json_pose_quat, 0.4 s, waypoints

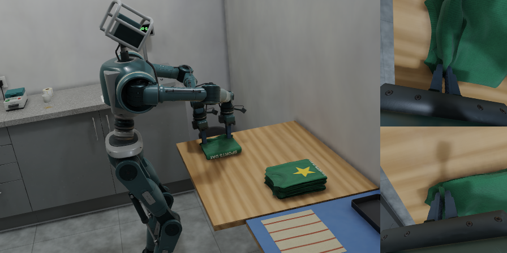R 482 -28 37, -5 -6 -100, 1 -100 6, 7. L 351 -33 37, 5 -5 -100, -1 -100 5, 7. Base. Camera -45 -1960 970, 16 91 -39, 97 -22 -11
{"right": {"position": [0.482, -0.028, 0.037], "rotation": [0.032, 0.999, 0.003, -0.026], "gripper": 0.007}, "left": {"position": [0.351, -0.033, 0.037], "rotation": [0.027, 0.999, -0.002, 0.025], "gripper": 0.007}, "base": [0.000, 0.000, 0.000]}

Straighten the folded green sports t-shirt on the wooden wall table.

{"right": {"position": [0.482, -0.026, 0.027], "rotation": [0.040, 0.999, 0.003, -0.023]}, "left": {"position": [0.351, -0.032, 0.027], "rotation": [0.036, 0.999, -0.002, 0.023]}}
